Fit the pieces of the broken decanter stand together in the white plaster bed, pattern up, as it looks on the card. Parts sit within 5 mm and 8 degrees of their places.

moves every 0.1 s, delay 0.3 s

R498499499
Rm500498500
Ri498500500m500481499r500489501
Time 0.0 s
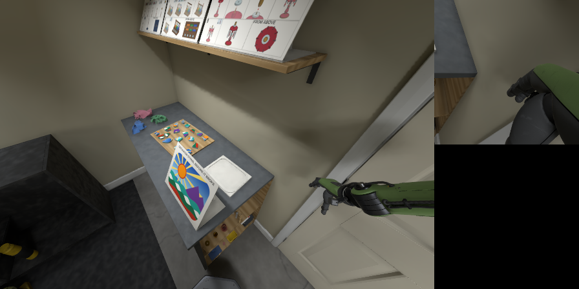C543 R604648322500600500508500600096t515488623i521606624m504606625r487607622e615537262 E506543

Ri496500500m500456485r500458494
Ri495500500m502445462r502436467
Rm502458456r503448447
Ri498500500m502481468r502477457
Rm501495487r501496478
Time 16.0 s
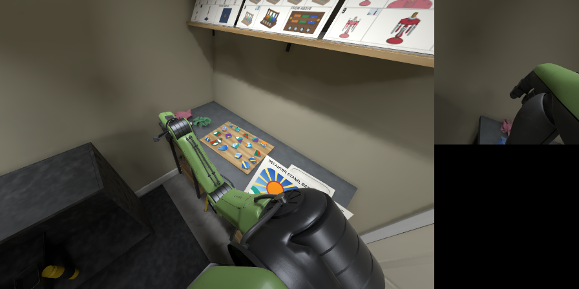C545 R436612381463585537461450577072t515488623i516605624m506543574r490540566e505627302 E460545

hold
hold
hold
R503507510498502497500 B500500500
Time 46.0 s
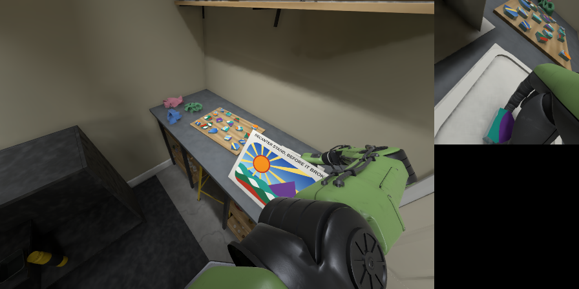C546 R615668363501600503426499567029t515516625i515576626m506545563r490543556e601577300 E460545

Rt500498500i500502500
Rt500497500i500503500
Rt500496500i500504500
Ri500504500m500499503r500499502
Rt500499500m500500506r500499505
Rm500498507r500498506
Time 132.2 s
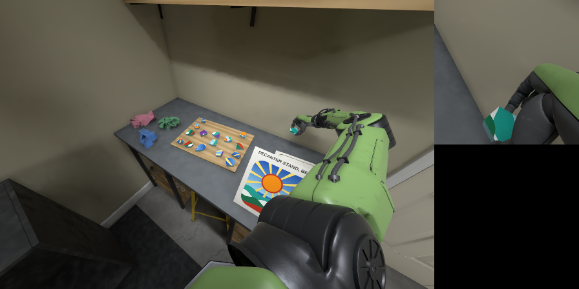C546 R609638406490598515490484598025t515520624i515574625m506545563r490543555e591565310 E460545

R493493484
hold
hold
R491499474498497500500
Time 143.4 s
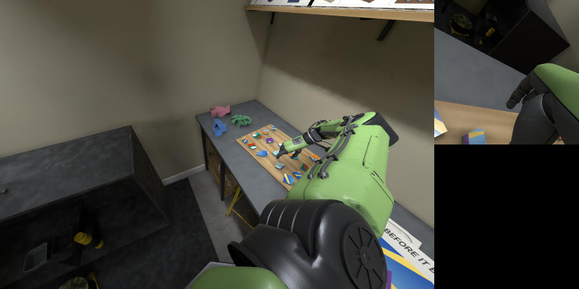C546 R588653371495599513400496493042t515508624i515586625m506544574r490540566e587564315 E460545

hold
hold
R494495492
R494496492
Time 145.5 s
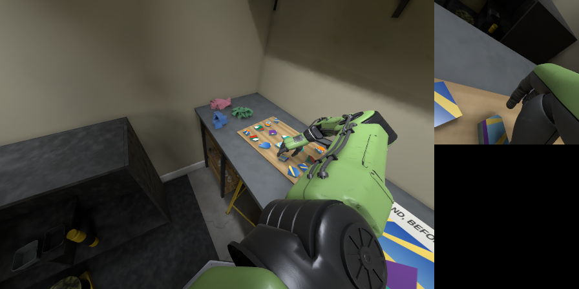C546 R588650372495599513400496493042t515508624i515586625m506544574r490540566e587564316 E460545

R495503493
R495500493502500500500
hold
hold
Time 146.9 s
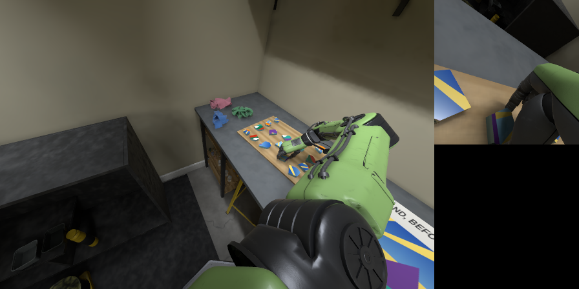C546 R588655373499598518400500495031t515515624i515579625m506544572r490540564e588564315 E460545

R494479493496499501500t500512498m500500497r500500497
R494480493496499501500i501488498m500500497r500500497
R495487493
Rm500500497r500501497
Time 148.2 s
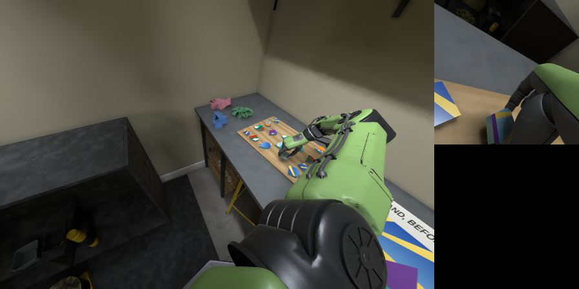C546 R589650373497599512400497494031t515516625i515578625m507545563r490542556e586563317 E460545

R490486506500509502500
R491489502500507502500
R493492497
hold
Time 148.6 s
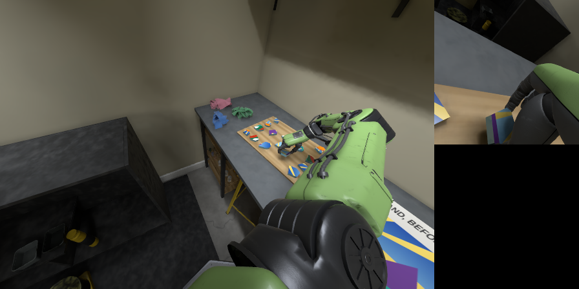C546 R588647376496599511400495501031t515516625i515578625m507545563r490542556e586563317 E460545

hold
hold
B500500497
B500500488
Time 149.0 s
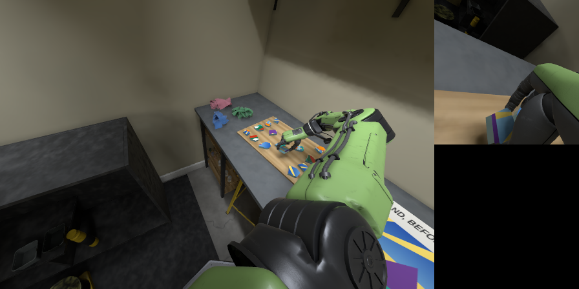C546 R587645378494599511400494507031t515516625i515578625m507545563r490542556e586563317 E460545

B500500475
R496496492 B500500460
R497496491 B500500448
B500500438
B500500430
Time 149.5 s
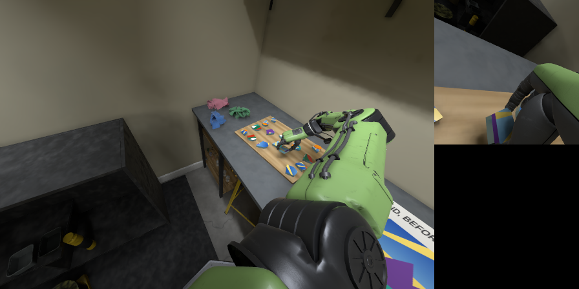C546 R587645378495599511400494507031t515516625i515578625m507545563r490542556e586563317 E460545

B500500424
R495496492 B500500420
B500500418
R502495487 B500500420
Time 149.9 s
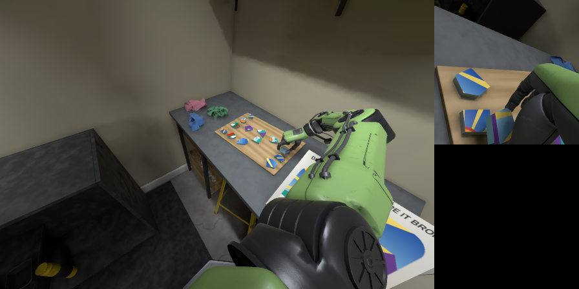C546 R587645378495599511400494507031t515516625i515578625m507545563r490542556e586563317 E460545

B500500424
B500500430
R489489485 B500500439
B500500450
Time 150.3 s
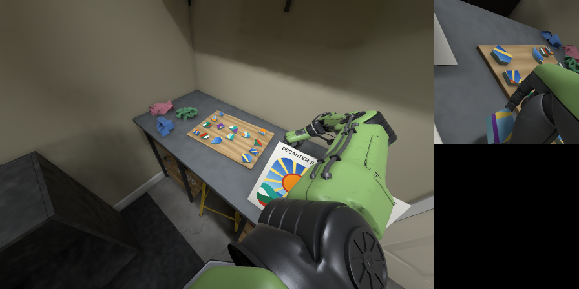C547 R592646375495599510400494507030t515516625i515578625m507545563r490542556e592563309 E460545

B500500462
R494494487 B500500475
B500500488
R490491487
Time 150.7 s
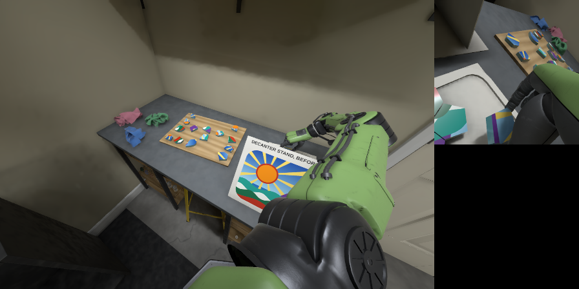C546 R592645375495599511400494507030t515516625i515578625m507545563r490542556e592563311 E460545

hold
R492492486
hold
hold
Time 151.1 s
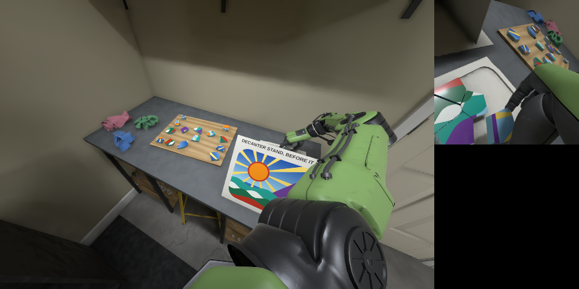C546 R591645376494599511400493507030t515516625i515578625m507545563r490542556e591563311 E460545

hold
hold
R493490485
R493484486e499492501
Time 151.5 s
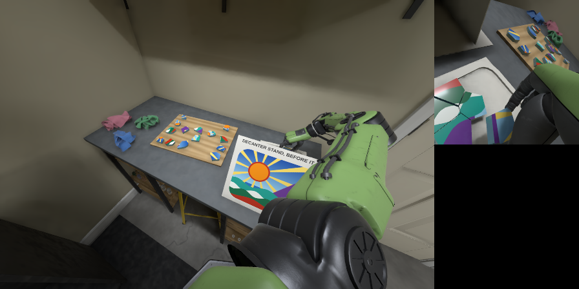C546 R591645376494599511400494507030t515516625i515578625m507545563r490542556e590563311 E460545

R493477486e499484501
R493474485e500480500
R493478484e500485500
hold
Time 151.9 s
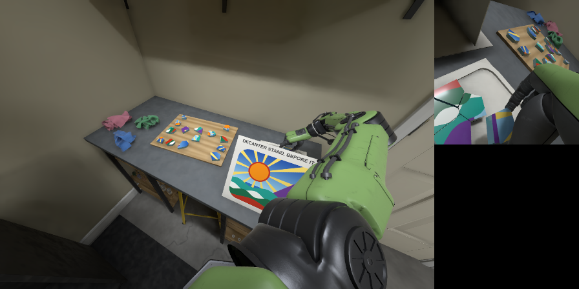C546 R591645375494599511400493507030t515516625i515578625m507545563r490542556e591563311 E460545

hold
hold
hold
hold
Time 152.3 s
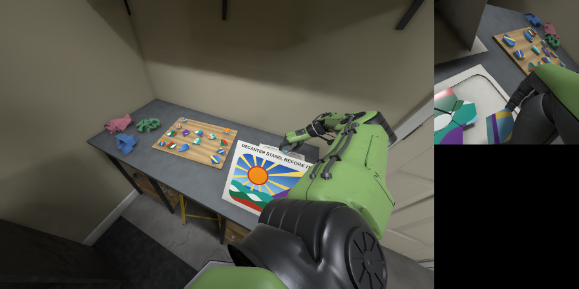C546 R591645376494599511400494507030t515516625i515578625m507545563r490542556e591563311 E460545

R492500484500502497500
R492510484501503496500
R492514483502503496500
R493512483504502497500
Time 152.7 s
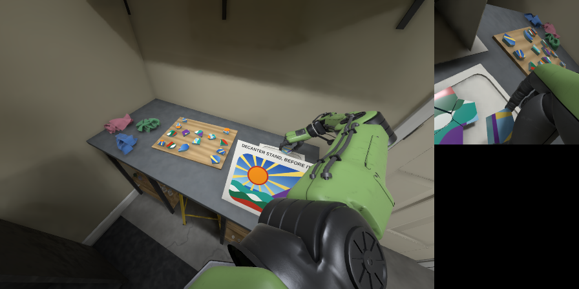C546 R591645375494599511400494507030t515516625i515578625m507545563r490542556e591563311 E460545

R494508483504501497500
R494504484504501498500
R494499485503501499500
R495496486503501499500
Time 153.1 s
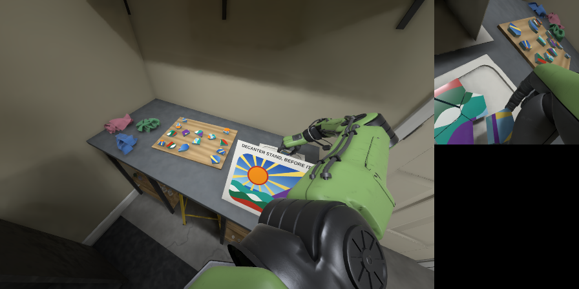C546 R591653374500599513401498510030t515516625i515578625m507545563r490542556e592564310 E460545

R495496486
R494495486502500499500
R493493485
R494492484500500500500
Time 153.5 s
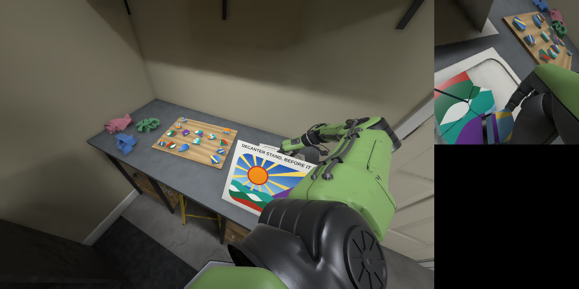C546 R591657374501598517401499511030t515516625i515578625m507545563r490542556e593566308 E460545

R494491484
R494490484499500500500
hold
hold
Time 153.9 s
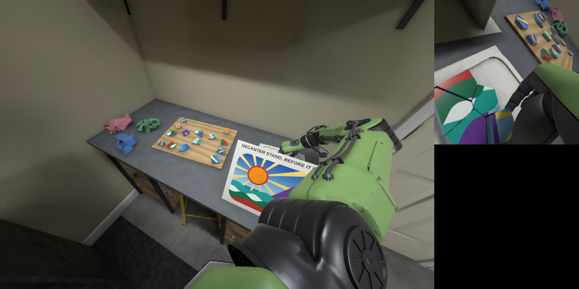C546 R590659373502598518401500511030t515516625i515578625m507545563r490542556e593566308 E460545

hold
Rt501506499i500494499
Rt499500500i500499500
Rt500498500i500501500
Rt500497500i500503500
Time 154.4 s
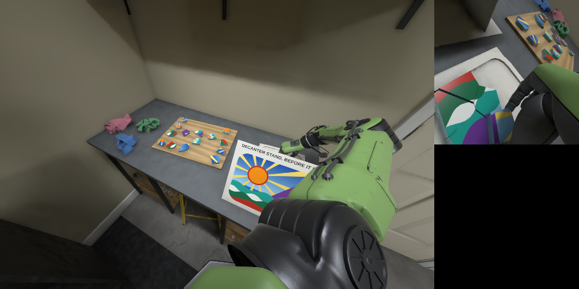C546 R590659373501599517401500511031t515516625i515578625m507545563r490542556e593566308 E460545

Rt500497500i500504500
Rt500496500i500504500m500500501
Ri500502500m500499505r500499505
Rm500500506r500498506
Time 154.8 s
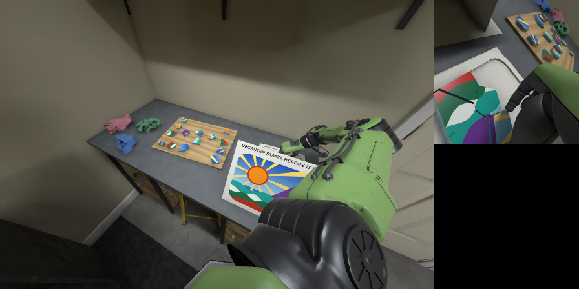C546 R590659373501599517401500511034t515513625i515581625m507545563r490542556e593566308 E460545

R494489487500500500500m500500506r500498508
R494486487499500501500m500500506
R495481487497500501500m500499505r500500504
R495477487496499501500
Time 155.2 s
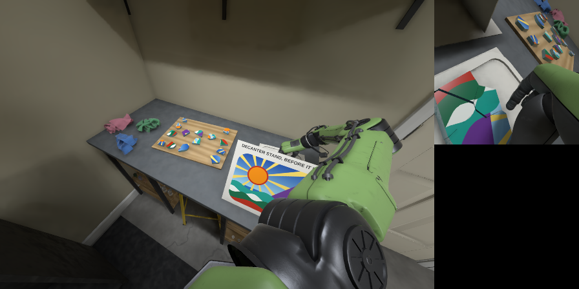C546 R590659373501599517401500511039t515510625i515583625m507544568r490541561e593566308 E460545

R494478486496499501500
R494484486
hold
hold
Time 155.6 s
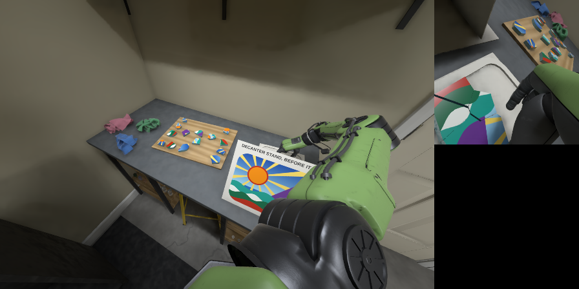C546 R590655373500599512400498510039t515509625i515583625m506543574r490540566e592565309 E460545

R494490486
R494486486e500494501
R494478486e500486501
R494470486e500479501
R494468485e500477501
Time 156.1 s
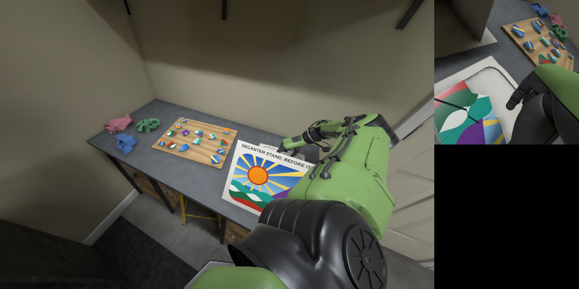C546 R590653373499599511400498510039t515509625i515583625m506543574r490540566e592564310 E460545

R493472485e500481501
hold
R494489486
hold
